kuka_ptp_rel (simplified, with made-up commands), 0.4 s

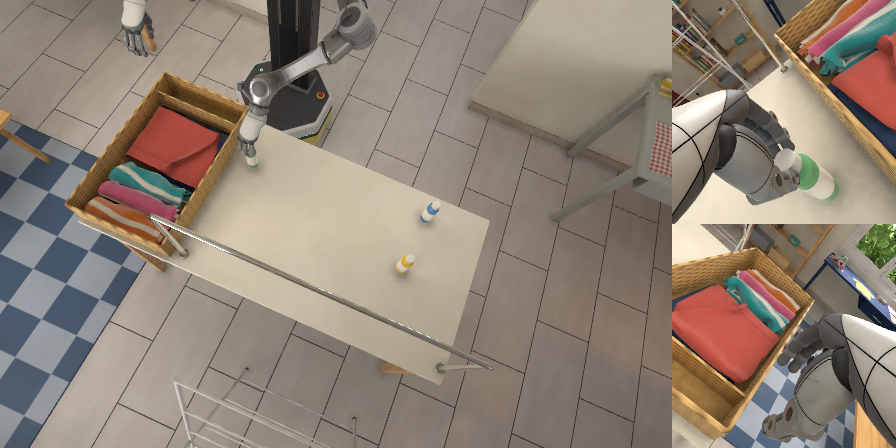R joints 100 73 -110 130 49 -51 88, 616 -206 1082, 0 0 -100, 99 14 0, 61, tips 12 12 134, 25 90 135, 7 90 135, -11 90 131. L joints 82 57 -105 98 44 -44 88, 746 238 947, 0 0 -100, -100 -1 0, 21, tips 16 -34 133, 25 -72 135, 7 -72 135, -11 -67 131. Torso joints 776. Base. Camera 1368 706 2218, -35 -5 -93, -40 91 10

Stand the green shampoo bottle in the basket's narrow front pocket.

R: PTP_REL {A1 0.07, A2 0.03, A3 0.02, A4 0.04, A5 0.11, A6 -0.03, A7 -0.05}
R: GRIP(61.6)
L: PTP_REL {A1 4.68, A2 2.14, A3 -0.16, A4 2.70, A5 5.47, A6 -1.28, A7 -2.96}
L: GRIP(5.6)
L: SET_thumb({thumb_x 0.5, thumb_y -6.1, thumb_z -1.9})
L: SET_index({index_x 0.0, index_y 3.7, index_z -0.9})
L: SET_middle({middle_x 0.1, middle_y 1.0, middle_z 0.1})
